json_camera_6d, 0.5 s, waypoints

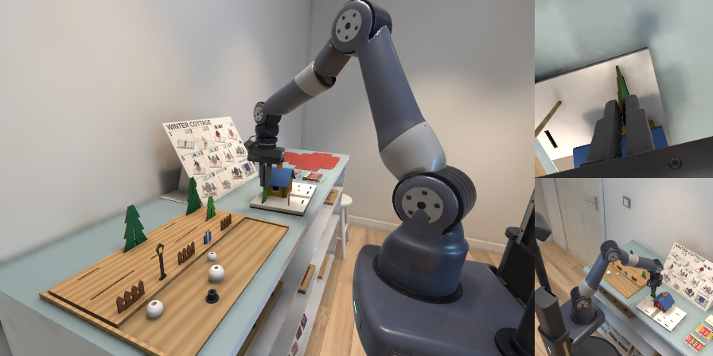R -8 16 856, -4 95 30, -94 -13 30, 7. Base. Camera 356, 3 -95 -30
{"arm": {"position": [-0.008, 0.016, 0.856], "rotation": [-0.328, 0.274, -0.904, -0.944, -0.132, 0.302], "gripper": 0.007}, "base": [0.000, 0.000, 0.000]}

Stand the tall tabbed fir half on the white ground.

{"arm": {"position": [-0.051, -0.040, 0.818], "rotation": [-0.341, 0.273, -0.900, -0.939, -0.137, 0.314], "gripper": 0.020}, "base": [0.000, 0.000, 0.000]}
